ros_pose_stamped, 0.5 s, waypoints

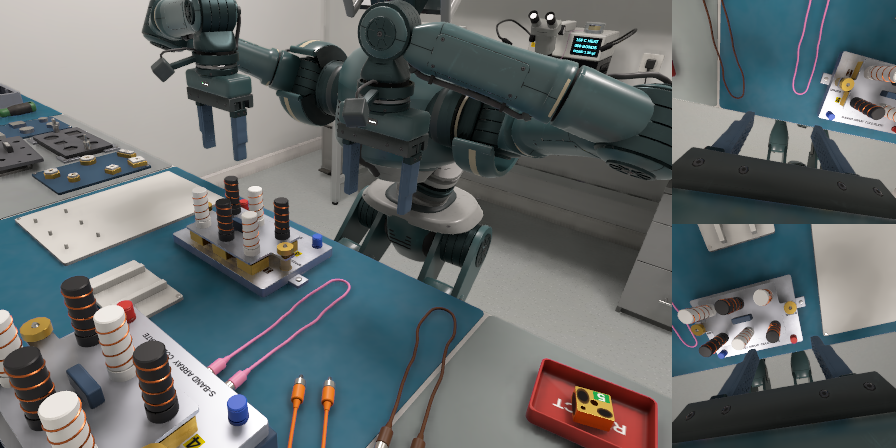R 378 -117 159, 1 0 -100, 0 -100 0, 73. L 347 180 158, 1 0 -100, 0 -100 0, 80. Base. Camera 823 506 430, -67 -56 -49, -65 76 3
right_pose: {position: {x: 0.3779, y: -0.1166, z: 0.1590}, orientation: {x: 1.000, y: 0.000, z: 0.003, w: 0.001}}
right_gripper: {position: 0.0730}
left_pose: {position: {x: 0.3474, y: 0.1802, z: 0.1578}, orientation: {x: 1.000, y: 0.000, z: 0.003, w: 0.001}}
left_gripper: {position: 0.0796}
base: {forward: 0.0000, left: 0.0000, turn_left: 0.000}

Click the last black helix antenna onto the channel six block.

right_pose: {position: {x: 0.3544, y: -0.2280, z: 0.1634}, orientation: {x: 1.000, y: 0.000, z: 0.003, w: 0.000}}
right_gripper: {position: 0.0796}
left_pose: {position: {x: 0.3475, y: 0.1795, z: 0.1582}, orientation: {x: 1.000, y: 0.000, z: 0.003, w: 0.001}}
